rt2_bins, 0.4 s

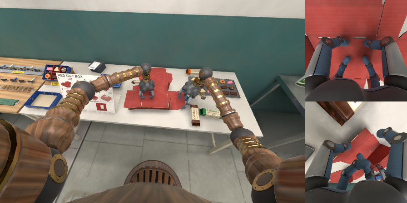R 694 -194 914, -1 33 -94, -4 94 33, 31, tips 0 -35 179, 90 0 179, 0 15 179, 26 0 114. L 747 109 871, 0 0 -100, 67 74 0, 68, tips 0 44 179, 45 1 179, 0 -44 178, -44 1 178. Base. Head 5 55. Camera 105 3 1683, 57 5 -82, 9 -100 0

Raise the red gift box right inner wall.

0 128 134 144 127 128 128 235 128 124 130 128 128 128 128 128 128 128 128 128 128 129 128 128 128 128 163 128 128 128 128 127 128 128 127 128 128 128 128 128 128 128 128 128
